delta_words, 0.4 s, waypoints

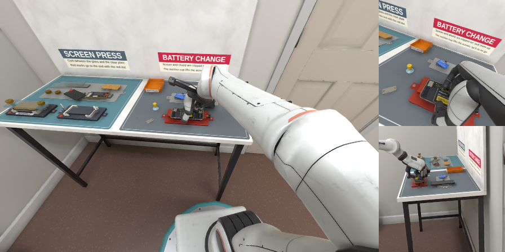R -24 431 507, -34 94 2, 10 2 100, 24, tips 24 35 155, 24 98 156, 9 62 105, -14 57 94, -31 55 84. Camera 457, 0 71 71, 100 0 0

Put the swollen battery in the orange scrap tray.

R left 1 down 2 close 6t500506500i501495500m500500500r500500499l500501499
